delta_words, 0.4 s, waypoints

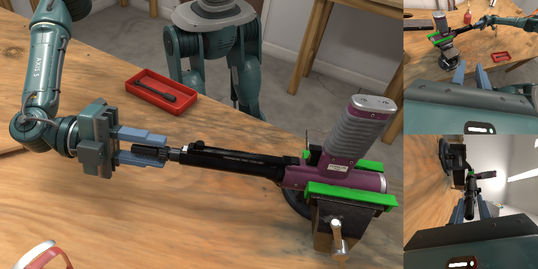R -47 384 346, 98 -2 -19, 3 -97 25, 29. L 351 194 579, -71 54 -45, -54 1 84, 24. Base. Camera 514, 4 70 71, 100 -6 0

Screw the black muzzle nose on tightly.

R right 0 tipnear 12 cw 1 tipleft 2 open 5 L right 0
